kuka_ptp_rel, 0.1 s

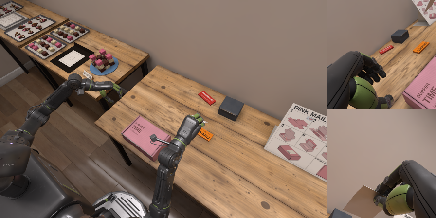R joints 27 21 -8 114 4 -46 20, 620 -233 1134, 83 4 -56, 56 1 83, 0, tips 15 40 124, 21 50 125, 4 51 124, -12 49 121, -27 49 110. L joints 37 51 -19 107 77 -64 8, 521 216 1060, 12 -40 -91, -86 42 -30, 35, tips 15 -22 124, 21 -72 125, 4 -71 125, -13 -72 122, -28 -73 110. Torso joints 457. Base. Camera 204 -459 1842, 43 43 -80, 63 -77 -8

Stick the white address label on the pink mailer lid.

R: PTP_REL {A1 -2.34, A2 -2.84, A3 -1.58, A4 1.70, A5 -4.66, A6 -0.09, A7 0.86}
L: PTP_REL {A1 2.46, A2 -2.26, A3 -2.41, A4 -2.51, A5 0.46, A6 -1.74, A7 -3.63}
L: GRIP(28.1)
L: SET_thumb({thumb_x 0.5, thumb_y -8.0, thumb_z -1.5})
L: SET_index({index_x -0.5, index_y 2.3, index_z -0.5})
L: SET_middle({middle_x 0.5, middle_y 1.9, middle_z -0.5})
